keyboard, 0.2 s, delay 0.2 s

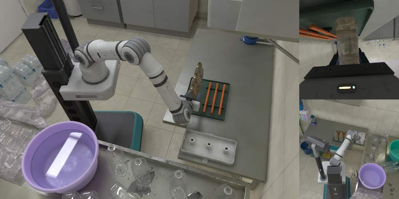R 158 1037 855, 38 35 86, -92 1 40, 50. Camera 1892, -6 78 63, 100 8 0

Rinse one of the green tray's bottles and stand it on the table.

> a15 r33 s28 x4
